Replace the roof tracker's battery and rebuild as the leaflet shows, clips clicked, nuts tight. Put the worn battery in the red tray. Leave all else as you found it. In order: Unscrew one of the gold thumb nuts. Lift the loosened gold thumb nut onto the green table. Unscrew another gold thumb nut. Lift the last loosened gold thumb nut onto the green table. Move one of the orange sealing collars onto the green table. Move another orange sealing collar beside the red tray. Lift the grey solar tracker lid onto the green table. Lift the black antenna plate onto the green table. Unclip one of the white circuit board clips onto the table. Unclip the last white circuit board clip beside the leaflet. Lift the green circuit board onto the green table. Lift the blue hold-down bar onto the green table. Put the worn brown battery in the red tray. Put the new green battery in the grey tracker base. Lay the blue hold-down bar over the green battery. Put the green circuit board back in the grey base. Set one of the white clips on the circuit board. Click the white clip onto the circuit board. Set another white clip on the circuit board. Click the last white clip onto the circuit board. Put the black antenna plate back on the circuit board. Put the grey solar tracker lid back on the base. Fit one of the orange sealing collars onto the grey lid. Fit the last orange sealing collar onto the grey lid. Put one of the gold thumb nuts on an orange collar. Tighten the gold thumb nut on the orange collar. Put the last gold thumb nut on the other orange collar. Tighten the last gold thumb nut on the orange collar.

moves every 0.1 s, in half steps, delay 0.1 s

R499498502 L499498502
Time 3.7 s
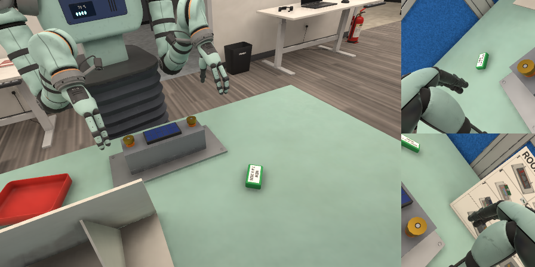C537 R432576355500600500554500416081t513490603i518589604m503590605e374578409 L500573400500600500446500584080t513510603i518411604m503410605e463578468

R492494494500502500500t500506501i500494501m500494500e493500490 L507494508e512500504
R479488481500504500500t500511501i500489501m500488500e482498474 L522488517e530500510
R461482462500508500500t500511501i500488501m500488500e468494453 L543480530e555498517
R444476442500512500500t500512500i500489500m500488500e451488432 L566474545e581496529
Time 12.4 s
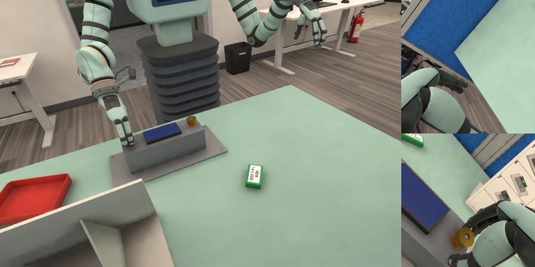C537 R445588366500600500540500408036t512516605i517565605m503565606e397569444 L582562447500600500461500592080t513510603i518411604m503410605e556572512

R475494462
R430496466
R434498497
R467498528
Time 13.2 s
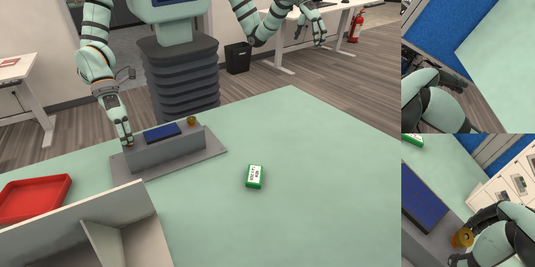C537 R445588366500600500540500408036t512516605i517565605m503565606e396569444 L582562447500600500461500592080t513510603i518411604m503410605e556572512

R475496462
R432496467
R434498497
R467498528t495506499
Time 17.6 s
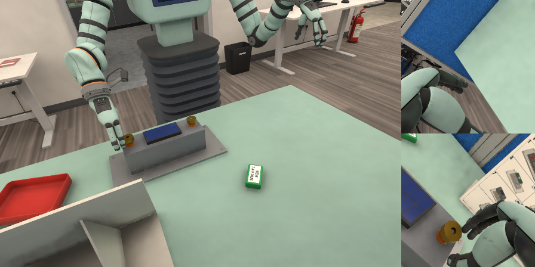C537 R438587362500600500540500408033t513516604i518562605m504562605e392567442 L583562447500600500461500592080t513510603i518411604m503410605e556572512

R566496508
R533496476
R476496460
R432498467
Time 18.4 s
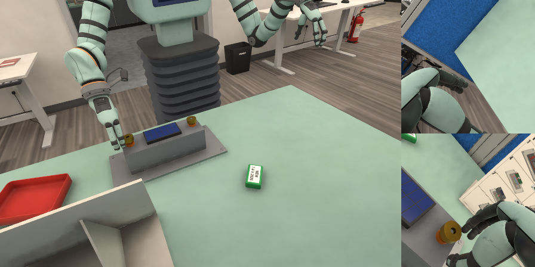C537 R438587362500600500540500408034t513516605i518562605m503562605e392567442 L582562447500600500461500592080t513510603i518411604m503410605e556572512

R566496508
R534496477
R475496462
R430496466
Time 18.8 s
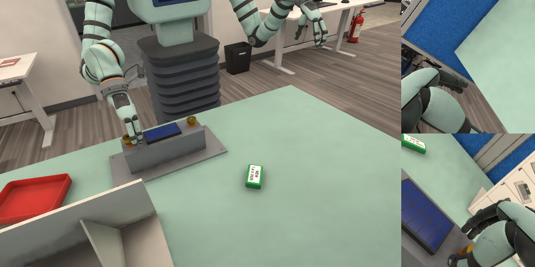C537 R449587363499600500540500408034t512516605i518563605m503562605e398568440 L583562447500600500461500592080t513510603i518411604m503410605e556572512

R434498497
R469500529t499505499
R525496543t500502499
R565494539
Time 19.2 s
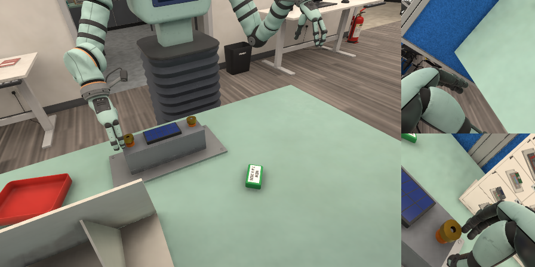C537 R438587362500600500540500408034t512516605i518562605m503562605e392567442 L582562447500600500461500592080t513510603i518411604m503410605e556572512

R540496510
R494496481
R482494479
hold
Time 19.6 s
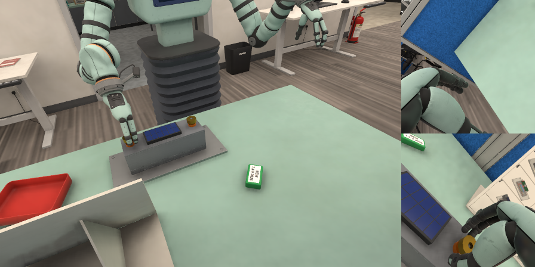C537 R445587364500600500540500408033t513517604i518563605m503563605e395568442 L583562447499600500461500592080t513510603i518411604m503410605e556572512

hold
hold
hold
hold
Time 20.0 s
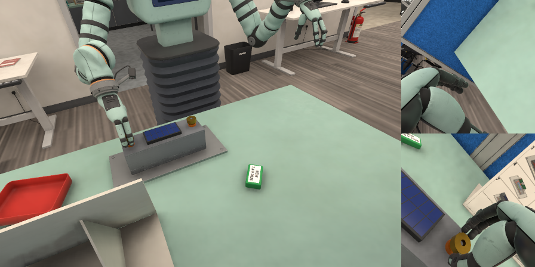C537 R443587363500600500540500408033t513517604i518562605m503562605e395567441 L583562447500600500461500592080t513510603i518411604m503410605e556572512

hold
R501496503
hold
hold
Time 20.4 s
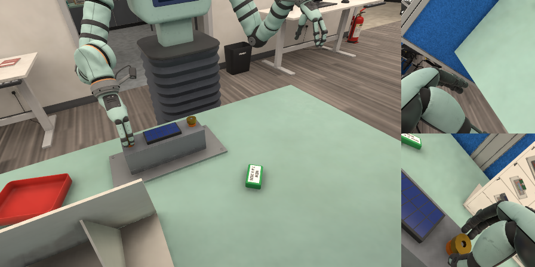C537 R444587363500600500540500408033t513517604i518562605m503562605e395567441 L583562447500600500461500592080t513510603i518411604m503410605e556572512

hold
Rt500504500i500495500m500495500
hold
Ri500495500m500495500
Rt500499500i500495500m500495500
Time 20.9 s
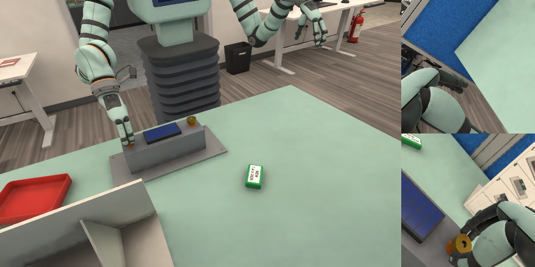C537 R444587363500600500540500408026t513519604i518558605m504558605e395567441 L583562447500600500461500592080t513510603i518411604m503410605e556572512

Rt500501500i500499500m500499500
Rt500505499i500497499m500499499
Rt501511498i500495498m500498499
Rt501513497i500493497m500497498
R499496502500490500500i500494498
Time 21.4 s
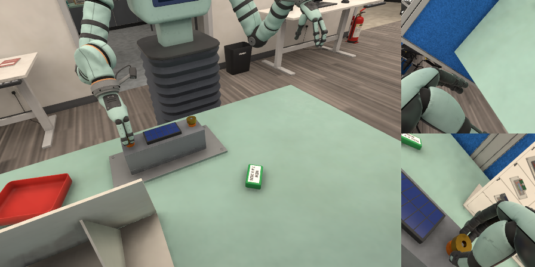C537 R444587363500600500540500408022t513520604i518555605m504555605e395567441 L583562447500600500461500592080t513510603i518411604m503410605e556572512

R499494502500476500500t501512497i500493498m500496498
R497494501500452500500m500496499e478482486
R497496501501420498500
R497484501499426497500
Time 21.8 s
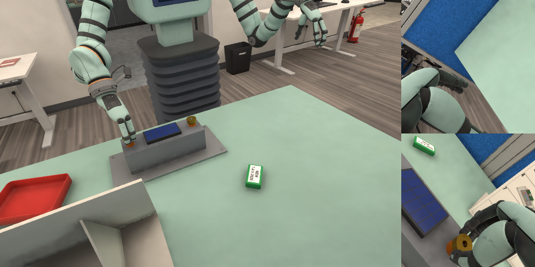C537 R444586363499600500558501418021t513522604i518554604m503555604e392565439 L583562447500600500461500592080t513510603i518411604m503410605e556572512

R497466501499464497500
R495460497500494500500
R488468489500508500500
R475490478500518500500
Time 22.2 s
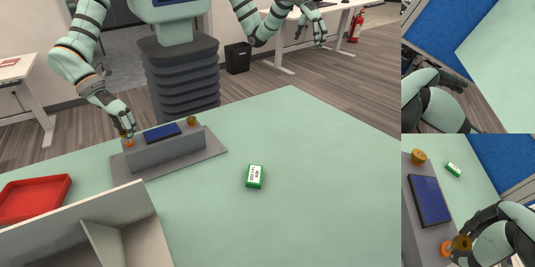C537 R443581362500600500581500441020t513522604i518554604m503555605e387559434 L583562447500600500461500592080t513510603i518411604m503410605e556572512

R462518464500526500500e509506500
R455542456500530500500
R453556453500534500500
R453562453500536500500
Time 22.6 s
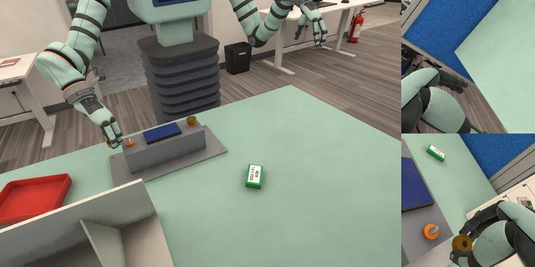C537 R436585355500600501569500428020t513522604i518554604m503555605e388559434 L583562447500600500461500592080t513510603i518411604m503410605e556572512

R456568459497536501500
R465566468496532503500
R477560479497528501500
R488550489499520502500
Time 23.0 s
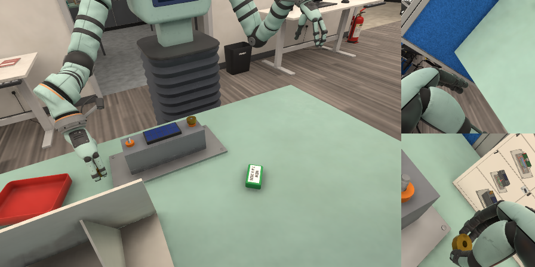C537 R426600345501600501548500413020t513522604i518554604m503555605e392561434 L583562447500600500461500592080t513510603i518411604m503410605e556572512

R495536497
R499520502497502501500
hold
hold
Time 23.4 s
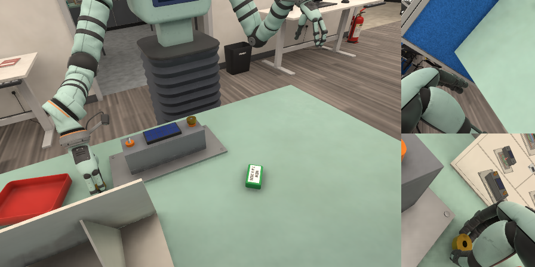C537 R425609343500600500540500409020t513522604i518554604m503555605e394562434 L583562447500600500461500592080t513510603i518411604m503410605e556572512

hold
R499498502t500506499i499496499m500498499
Rt500501500i500499500m500499500
Rt500499500i500501500m500501500
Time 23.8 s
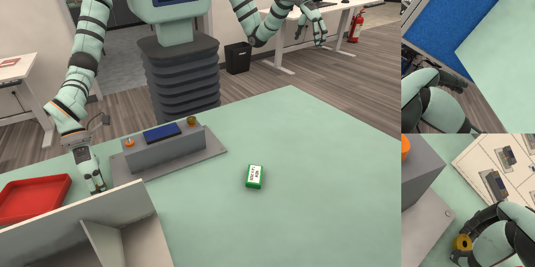C537 R425609343500600500540500409021t513522604i518554604m503555605e394562434 L583562447500600500461500592080t513510603i518411604m503410605e556572512

Rt500499500i500502500m500502500
Rt500498500i500502500m500503500
Rt500497500i500503500m500503500
Rt500494500i500506500m500507500
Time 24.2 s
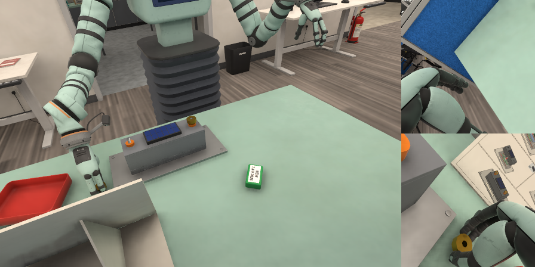C537 R425609343500600500540500409025t513520604i518557605m503557605e394562434 L583562447500600500461500592080t513510603i518411604m503410605e556572512

Rt500495500i500506500
Ri500505500m500505500
hold
R501484503
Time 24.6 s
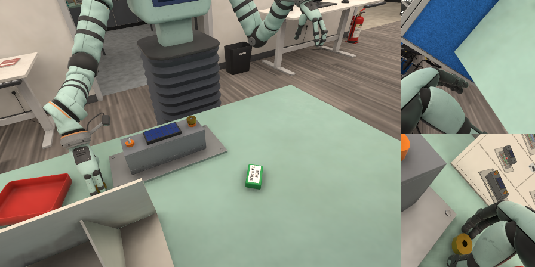C537 R425609343500600500540500409036t513515604i518563605m503564605e394562434 L583562447500600500461500592080t513510603i518411604m503410605e556572512

R501464503
R503444504
R508428506
R520420513
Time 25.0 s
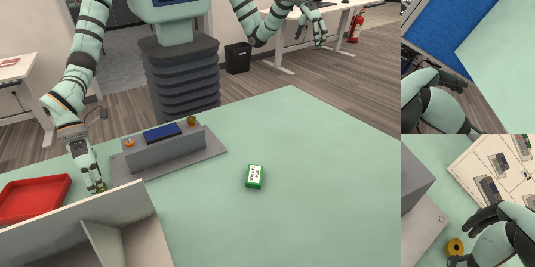C537 R425602343500600500540500409038t513514604i518564605m503565605e393562434 L583562447500600500461500592080t513510603i518411604m503410605e556572512

R541420526
R557430537
R572448547e531514505
R581466552
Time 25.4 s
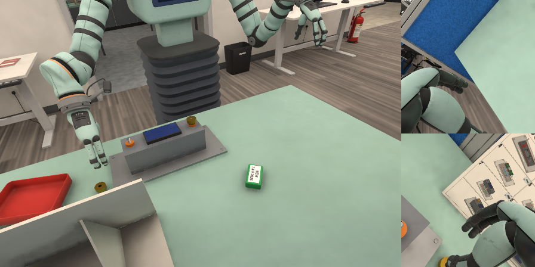C537 R433586348500600499540499408038t513514604i518564605m503565605e393561434 L583562447500600500461500592080t513510603i518411604m503410605e556572512

R585476553
R587480554
R586482556
R584482555
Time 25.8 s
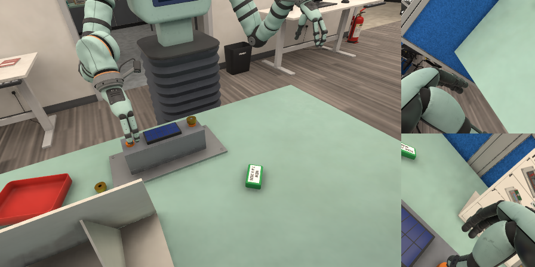C537 R451581360500600499540499408038t513514604i518564605m503565605e402566436 L583562447500600500461500592080t513510603i518411604m503410605e556572513

R585480553
R585484553
R585490553
R576504549e537502506
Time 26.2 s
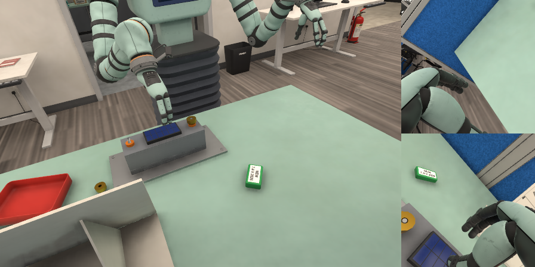C537 R470577372500600499540499408038t513514604i518564605m503565605e414569439 L583562447500600500461500592080t513510603i518411604m503410605e556572513

R558524540e510500498
R534538525e496502503
R512540511
R501532503
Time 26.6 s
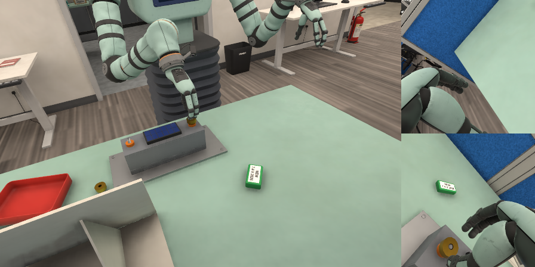C537 R484582380499600499540500408038t513514604i518564605m503565605e419569440 L583562448500600500461500592080t513510603i518411604m503410605e556572512

R496520500
R497510501
hold
hold
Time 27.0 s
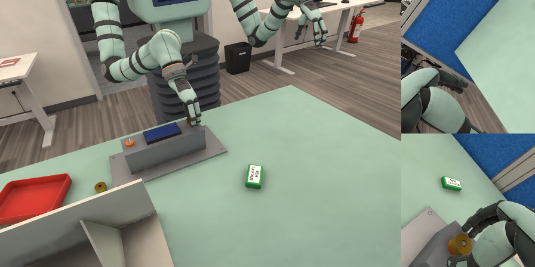C537 R484588380500600500540500409038t513514604i518564605m503565605e417570441 L583562447500600500461500592080t513510603i518411604m503410605e556572513

hold
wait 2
R495496502
hold
hold
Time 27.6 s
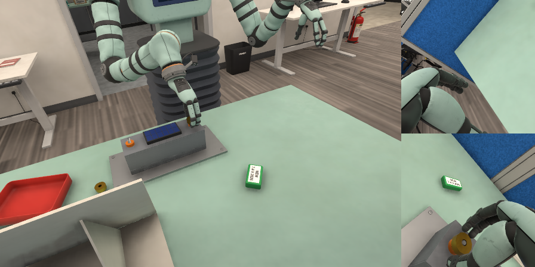C537 R484588380500600500540500409038t513514604i518564605m503565605e417570441 L583562447500600500461500592080t513510603i518411604m503410605e556572513

hold
R517498498t500501500
R526498493t500507500i499497500m500498500
R490498481t500502500i499499500
R449498476t500504500i500498500
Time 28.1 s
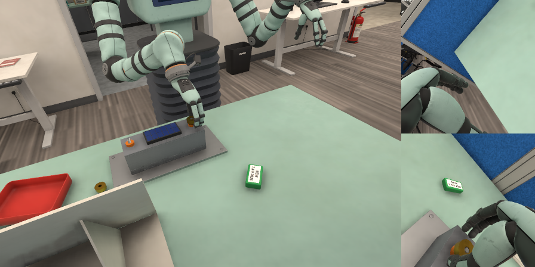C537 R487588380500600500540500409036t513516604i518564605m503564605e419569440 L583562448500600500461500592080t513510603i518411604m503410605e556572513

R445496498500502500500t498514498i500494500m500497500
R470496527t499523495i500489498m500495499
R523498542t499497500i500501500m500500501
R566498537i500505501m500502501
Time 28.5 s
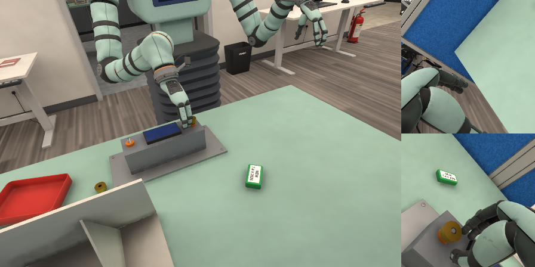C537 R479588380500600500540500408020t513526603i518557604m503561605e413571442 L583562447500600500461500592080t513510603i518411604m503410605e556572513

R568496513i501501500
R533494479500498500500t500495501i501499500e518482469
R475496462
R428498465
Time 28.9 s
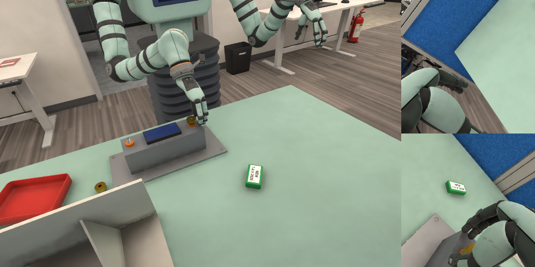C537 R489588381500600500540500408034t513517604i518563605m503563606e421569440 L583562448500600500461500592080t513510603i518411604m503410605e556572513

R432498496
R465498527t495505499i500499500
R525498543
R568496538t500501500
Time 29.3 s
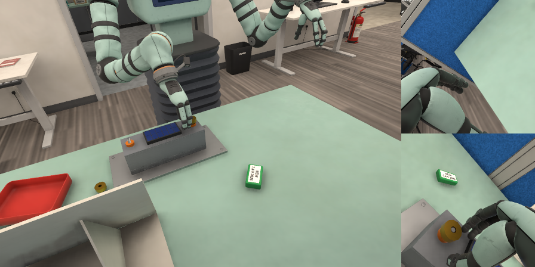C537 R478588380501600500540500408035t513516605i518563605m503563606e413571442 L582562447500600500461500592080t513510603i518411604m503410605e556572512

R566496508
R533496476i500497500
R473496461e480484474
R428496465
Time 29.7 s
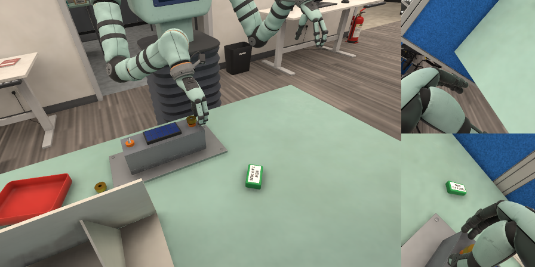C537 R490588381500600500540500408034t513517604i518562605m503563606e421569440 L583562448500600500461500592080t513510603i518411604m503410605e556572512

R432496496t498500500
R465498527t494505499
R525500543t498502500
R568498538t500501500
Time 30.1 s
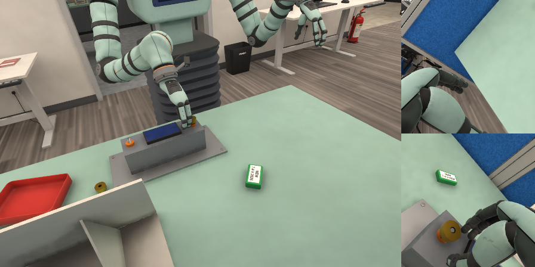C537 R478588380501600500540500408034t513516605i518562605m503563606e413570442 L582562447500600500461500592080t513510603i518411604m503410605e556572513

R565496509
R533496476m501497499
R473496461
R428496465e447494486
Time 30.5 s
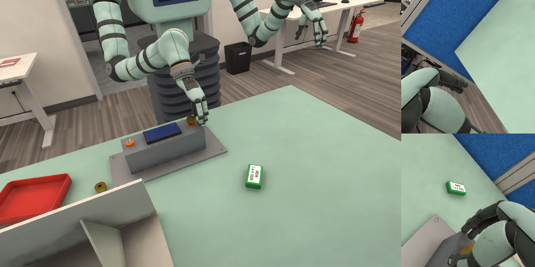C537 R490588381500600500540500408034t513516605i518562605m503563606e421569440 L583562448500600500461500592080t513510603i518411604m503410605e556572512

R434496497
R465498527t495505499
R523498542
R568498538
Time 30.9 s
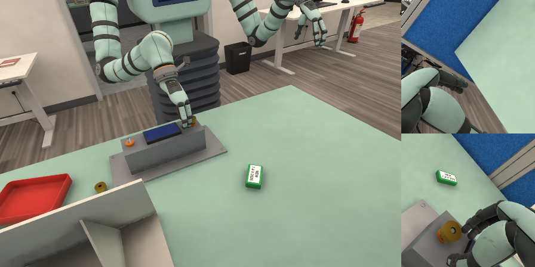C537 R478588380500600500540500408034t513516605i518562605m503563605e413570441 L582562447500600500461500592080t513510603i518411604m503410605e556572513

R565496509
R533496476
R475496462
R430496466
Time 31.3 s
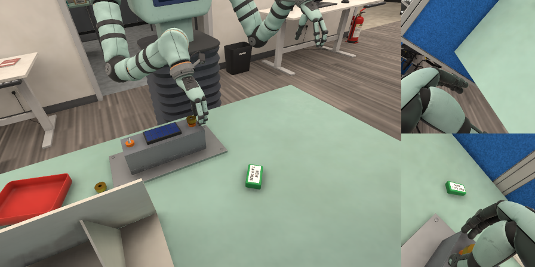C537 R490588381500600500540500408033t512517604i518562605m503563605e421569440 L583562448500600500461500592080t513510603i518411604m503410605e556572512

R432496496t498500500
R465498527t496505500e470512518
R525500543
R568498538t500501500
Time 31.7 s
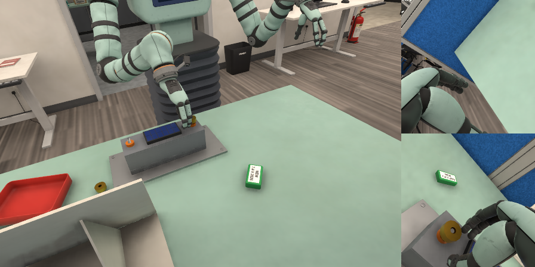C537 R478587380501600500540500408034t513516604i518562605m503563605e413570441 L582562447500600500461500592080t513510603i518411604m503410605e556572513

R565496509
R531496476
R473496461
R429496467
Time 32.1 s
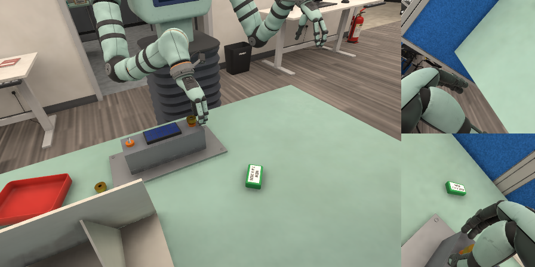C537 R489588381500600500540500408034t513517604i518562605m503563605e421569440 L583562448500600500461500592080t513510603i518411604m503410605e556572512

R432496496
R465498527t495505500e472510519
R525498543t499502500e514508516
R568498538e549502505
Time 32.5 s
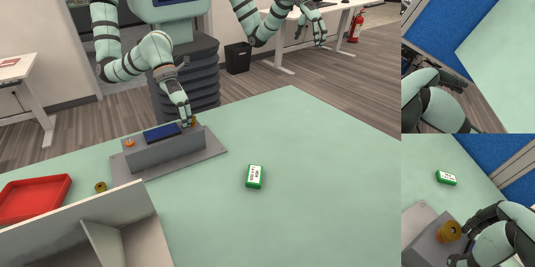C537 R478587380500600500540500408034t513516604i518562605m503563605e413570441 L582562447500600500461500592080t513510603i518411604m503410605e556572512

R566496508
R533496476
R475496462
R430496466
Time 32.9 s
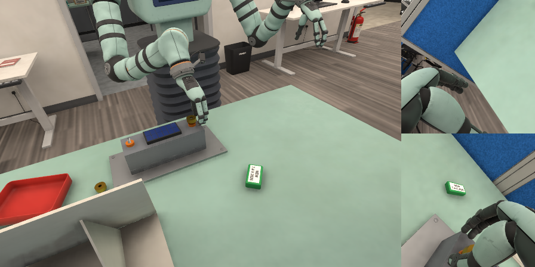C537 R489587381500600500540500408033t513517605i518562605m503563605e421569439 L583562448500600500461500592080t513510603i518411604m503410605e556572512

R432496496t498500500
R464498526t495505499
R523498542
R568498538
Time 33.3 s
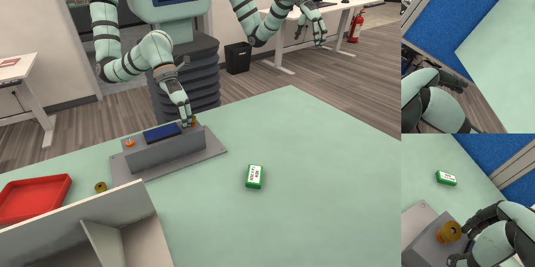C537 R478587380500600500540500408034t513516605i518562605m503563605e413570441 L582562447500600500461500592080t513510603i518411604m503410605e556572513

R565496509
R533496476e520482470
R475496462e478484473
R428496465
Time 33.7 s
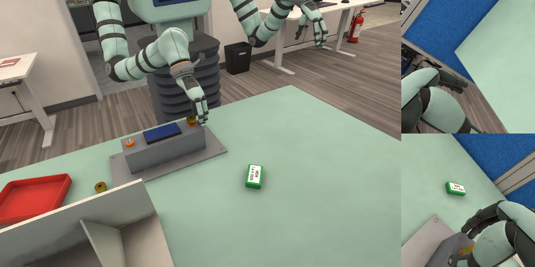C537 R490587381500600500540500408033t512517604i518562605m503563605e421569439 L583562448499600500461500592080t513510603i518411604m503410605e556572512

R432496496
R465498527
R523498542
R564498538
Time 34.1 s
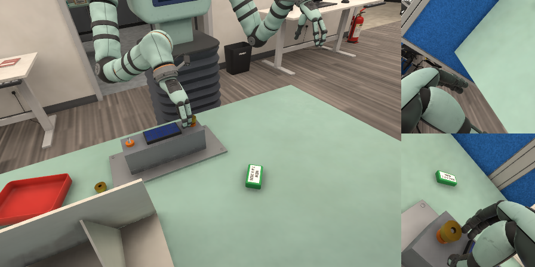C537 R478587380500600500540500408034t513516604i518562605m503563605e412570441 L582562447500600500461500592080t513510603i518411604m503410605e555572513

R542496511
R498494483
R482494482m500497500
R487496491m500499500
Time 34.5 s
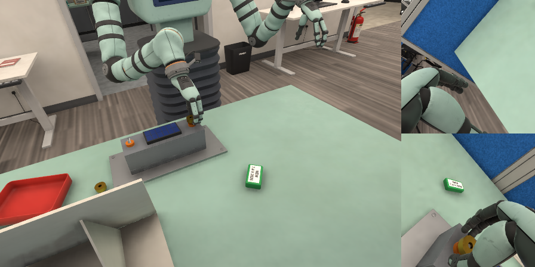C537 R485587381500600500540500408034t512516604i518562605m503563605e417570441 L583562447499600500461500592080t513510603i518411604m503410605e556572513

R494498499
hold
hold
hold
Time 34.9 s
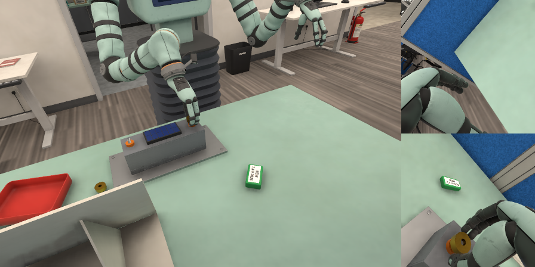C537 R484587380500600500540500408033t512517604i518562605m503562605e417570440 L583562447500600500461500592080t513510603i518411604m503410605e556572513

R501496503
R501498503
hold
hold
